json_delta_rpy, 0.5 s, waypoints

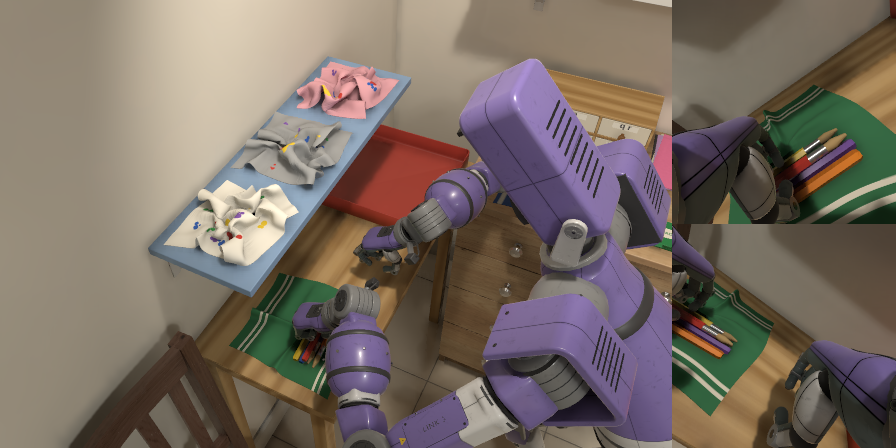R 478 -80 54, 0 0 -100, 100 0 0, 14, tips 18 26 107, 17 68 108, 7 43 74, -10 41 66. L 532 120 18, 0 0 -100, -100 -3 0, 10, tips 18 -29 106, 18 -65 108, 6 -43 74, -10 -40 66. Base. Camera 117 732 1168, 34 -59 -73, -89 -46 -4

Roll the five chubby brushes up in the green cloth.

{"right": {"position": {"x": -0.5, "y": 0.8, "z": 0.5}, "thumb": {"thumb_x": 0.0, "thumb_y": 0.1, "thumb_z": 0.0}, "index": {"index_x": -0.3, "index_y": 0.4, "index_z": -0.2}, "middle": {"middle_x": 0.0, "middle_y": 0.0, "middle_z": 0.1}, "ring": {"ring_x": 0.0, "ring_y": -0.4, "ring_z": -0.6}}, "left": {"position": {"x": -13.7, "y": 26.7, "z": 20.0}, "thumb": {"thumb_x": -0.1, "thumb_y": 0.8, "thumb_z": 0.0}, "index": {"index_x": 0.0, "index_y": 0.1, "index_z": 0.0}, "middle": {"middle_x": 0.0, "middle_y": -0.2, "middle_z": -0.5}, "ring": {"ring_x": 0.0, "ring_y": 0.0, "ring_z": 0.1}}, "base": {"forward": 0.2, "left": 0.0, "turn_left": 0.0}}
